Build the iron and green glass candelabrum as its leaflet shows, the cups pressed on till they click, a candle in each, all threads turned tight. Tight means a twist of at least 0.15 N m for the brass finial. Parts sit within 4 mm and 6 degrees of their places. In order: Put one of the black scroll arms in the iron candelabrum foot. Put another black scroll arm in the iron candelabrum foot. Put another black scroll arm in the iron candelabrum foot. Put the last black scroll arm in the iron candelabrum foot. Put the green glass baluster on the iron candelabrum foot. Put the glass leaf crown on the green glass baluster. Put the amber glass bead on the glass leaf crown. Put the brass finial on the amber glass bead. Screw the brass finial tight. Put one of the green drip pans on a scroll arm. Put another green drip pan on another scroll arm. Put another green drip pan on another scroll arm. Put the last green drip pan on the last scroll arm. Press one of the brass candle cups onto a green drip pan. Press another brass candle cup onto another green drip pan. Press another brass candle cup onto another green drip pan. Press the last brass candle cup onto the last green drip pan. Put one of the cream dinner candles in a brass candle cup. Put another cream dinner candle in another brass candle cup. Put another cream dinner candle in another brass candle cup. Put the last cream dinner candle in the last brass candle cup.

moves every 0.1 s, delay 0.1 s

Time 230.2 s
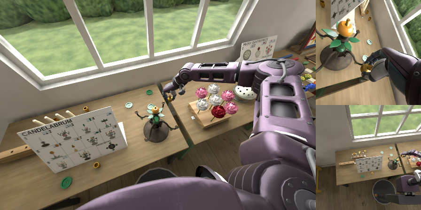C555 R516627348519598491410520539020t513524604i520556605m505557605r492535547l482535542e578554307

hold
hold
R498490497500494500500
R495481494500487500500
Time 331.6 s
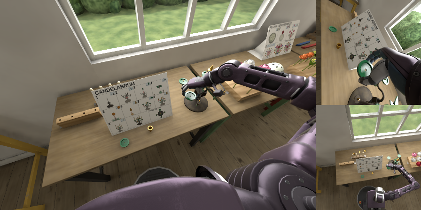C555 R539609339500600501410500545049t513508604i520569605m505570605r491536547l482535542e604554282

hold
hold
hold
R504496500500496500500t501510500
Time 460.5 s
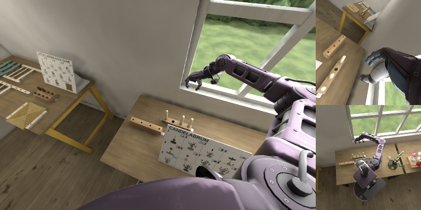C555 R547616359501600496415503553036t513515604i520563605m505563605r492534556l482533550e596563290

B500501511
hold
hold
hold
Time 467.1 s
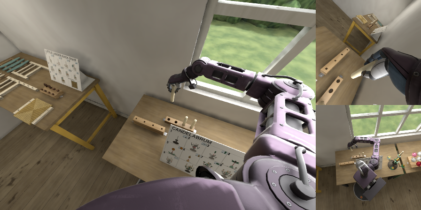C555 R520614353500600500409500540014t513525605i518553606m503551605r492534556l482533550e588564299

R498482499
hold
hold
hold
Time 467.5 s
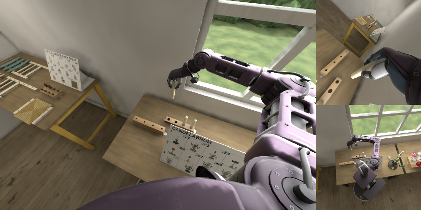C555 R519608353500600500408500540014t513525605i518553606m503551605r492534556l482533550e588561299

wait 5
B500500499
B500500494
B500500485
B500500476
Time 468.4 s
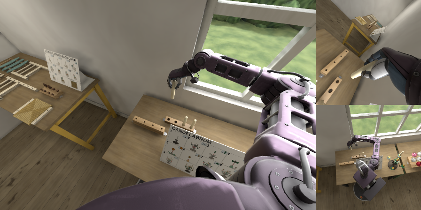C555 R519608353500600500408500540014t513525605i518553606m503551605r492534556l482533550e588561299

R499499498 B500500468
B500500460
B500500453
B500500446
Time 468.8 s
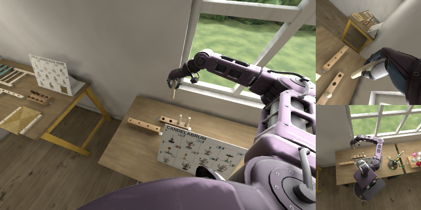C555 R519608353500600500408500540014t513525605i518553606m503551605r492534556l482533550e588561299

B500500440
B500500434
B500500428
B500500425
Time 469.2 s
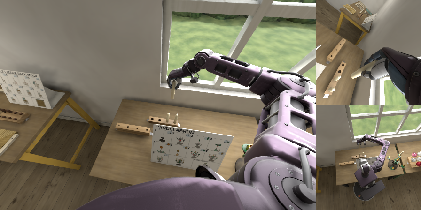C555 R519608353500600500408500540014t513525605i518553606m503551605r492534556l482533550e588561299

B500500420
B500501417
B500501415
B500500414
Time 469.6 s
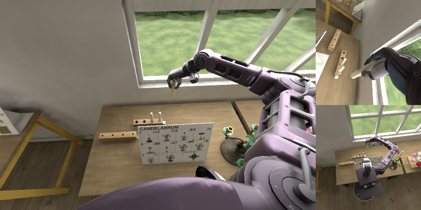C555 R519608353500600500408500540014t513525605i518553606m503551605r492534556l482533550e588561299

B500500413
B500500414
B500500415
B500500418
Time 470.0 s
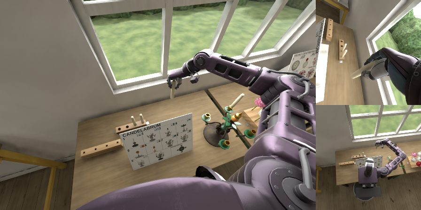C555 R519608353500600500408500540014t513525605i518553606m503551605r492534556l482533550e588561299

B500500420
B500500423
B500500427
B500500433
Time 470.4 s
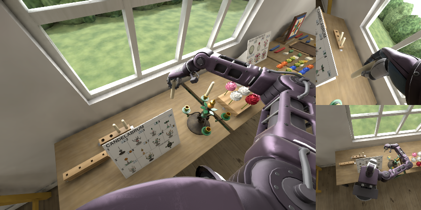C555 R519608353500600500408500540014t513525605i518553606m503551605r492534556l482533550e588561299

B500500438
B500500444
B500500452
B500500459
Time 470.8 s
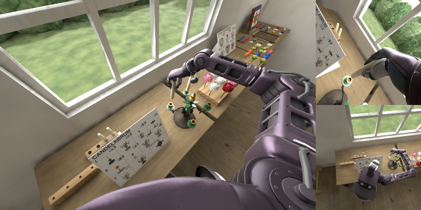C555 R519608353500600500408500540014t513525605i518553606m503551605r492534556l482533550e588561299

B500501467
B500501475
B500500483
B500499491
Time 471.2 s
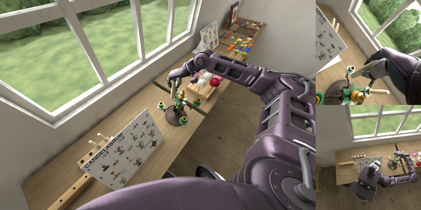C555 R519608353500600500408500540014t513525605i518553606m503551605r492534556l482533550e588561299

hold
hold
hold
hold
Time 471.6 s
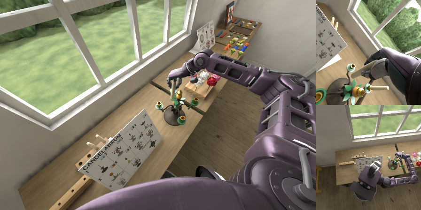C555 R519608353500600500408500540014t513525605i518553606m503551605r492534556l482533550e588561299

hold
hold
R499498499
R500490499500501500500
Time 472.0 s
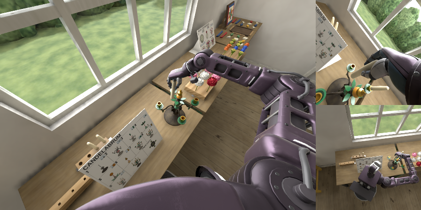C555 R519608353500600500408500540014t513525605i518553606m503551605r492534556l482533550e588561299

R502479500500503500500
R511465503500505500500
R523457507500508500500
R541465513500511500500
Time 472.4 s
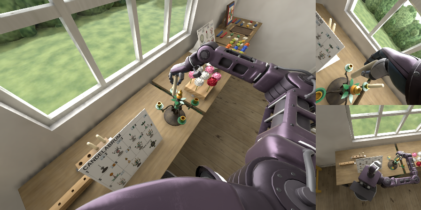C555 R522599354500600500410500544014t513525605i518553606m503551605r492534556l482533550e589559298

R554479517500513500500
R562500520500515499500
R560517520500516499500
R555533519501516499500e511506486
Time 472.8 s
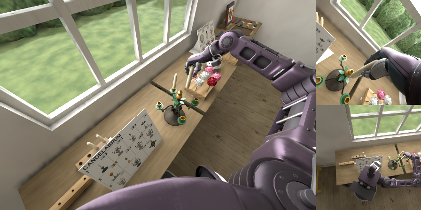C555 R543593361500600500419500559014t513525605i518553606m503551605r492534556l482533550e595555293

R549542517501515499500e508509488
R540548513501514499500e504511493
R531551510500512499500
R520547506500509500500
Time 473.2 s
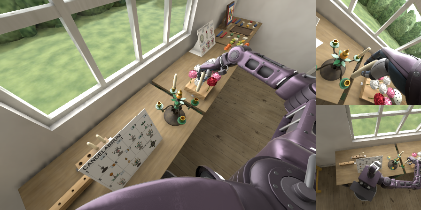C555 R561610367500600500433500574014t513525605i518553606m503551605r492534556l482533550e598559288

R510540503501506500500
R504530501501504499500
R501521499501503499500
R499510499
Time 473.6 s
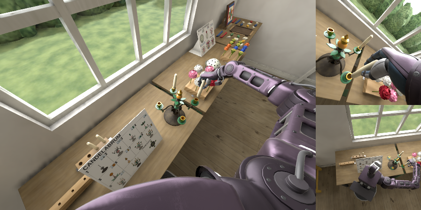C555 R566624368500600500439500579014t513525605i518553606m503551605r492534556l482533550e597564289

hold
R498500499
hold
hold
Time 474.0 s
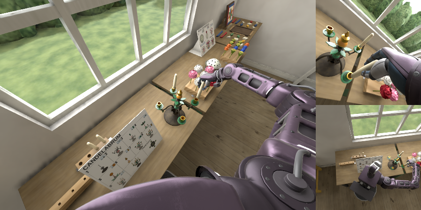C555 R566626368500600501440500580014t513525605i518553606m503551605r492534556l482533550e596565289

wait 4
R499498499
hold
hold
hold
R501502500499500503500
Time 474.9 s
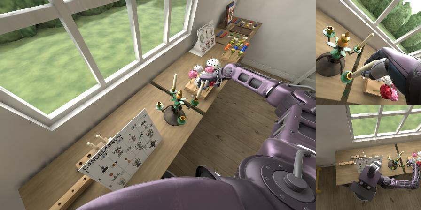C555 R566626368500600500440500580014t513525605i518553606m503551605r492534556l482533550e596565289

R502506500498500506500
R503508500497500506500
R502508500498500504500
R500505499499500502500
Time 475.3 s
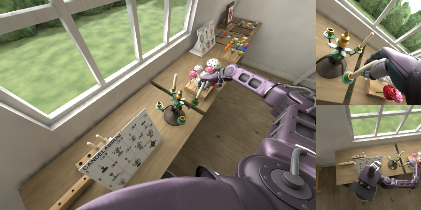C555 R567628369494600498440498580014t513525605i518553606m503551605r492534556l482533550e595567289

hold
hold
hold
R499500499
R499502499
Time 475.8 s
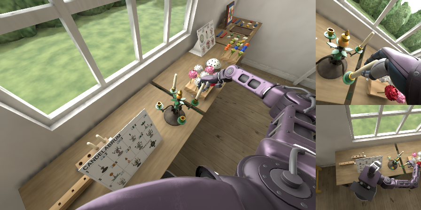C555 R567629369493600497440498580014t513525605i518553606m503551605r492534556l482533550e595568290

R499504499
R499505499
R499505499
R499505498
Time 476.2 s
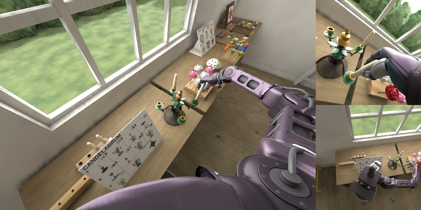C555 R567631369493600497439498580014t513525605i518553606m503551605r492534556l482533550e594569290

R499505498
R498505499
R498505499
R498505499
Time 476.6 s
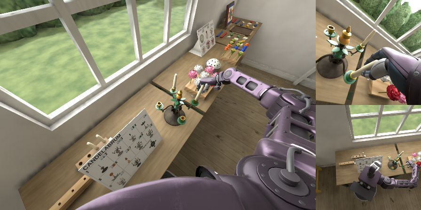C555 R566633369493600497440498580014t513525605i518553606m503551605r492534556l482533550e594570290

R499505499
R499505499
R499505499
R499505499
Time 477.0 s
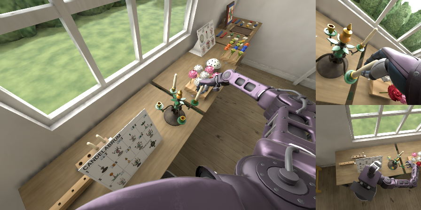C555 R566635369493600497440498580014t513525605i518553606m503551605r492534556l482533550e593571290

R499505499
R498504498
R498504498
R499499499
